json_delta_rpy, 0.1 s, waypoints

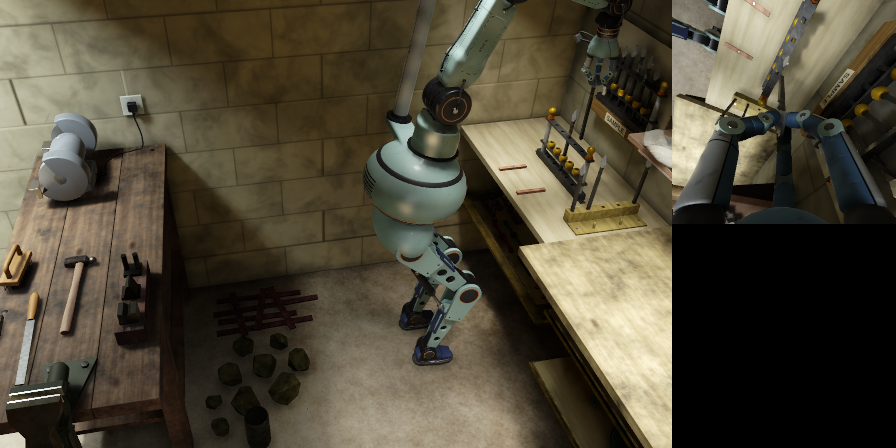R 473 23 1092, 5 0 -100, 100 -1 5, 4, tips 0 -13 146, 7 4 145, -7 4 145. Base. Camera -709 -1612 1963, 16 77 -62, 98 -20 0

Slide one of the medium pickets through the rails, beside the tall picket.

{"arm": {"position": {"x": -8.9, "y": 0.0, "z": -3.5}, "rotation": {"roll": -0.6, "pitch": 0.2, "yaw": 0.6}, "grip": 0.01, "thumb": {"thumb_x": 0.0, "thumb_y": 19.5, "thumb_z": -11.5}, "index": {"index_x": -8.1, "index_y": -15.0, "index_z": -9.0}, "middle": {"middle_x": 8.6, "middle_y": -14.0, "middle_z": -8.5}}, "base": {"forward": 0.5, "left": 0.6, "turn_left": 0.0}}
